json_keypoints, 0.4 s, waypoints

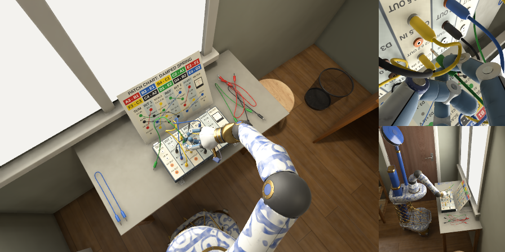R 495 -186 101, 47 61 -64, 39 50 77, 17, tips 0 28 102, 8 6 146, -10 6 147. Base. Camera 264 -21 995, 30 -22 -93, -58 -81 1
{"arm": {"points": [438.4, -258.9, 177.1, 488.0, -195.5, 86.2, 502.6, -176.6, 115.0], "thumb": [0.0, 28.3, 102.2], "index": [8.1, 5.8, 146.1], "middle": [-10.2, 6.2, 146.6]}, "base": [0.0, 0.0, 0.000]}

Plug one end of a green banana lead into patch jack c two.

{"arm": {"points": [435.6, -262.3, 174.2, 484.7, -199.5, 82.3, 500.2, -179.3, 113.0], "thumb": [0.0, 28.2, 102.0], "index": [-12.4, 1.9, 134.3], "middle": [12.5, 1.8, 133.9]}, "base": [0.0, 0.1, 0.000]}
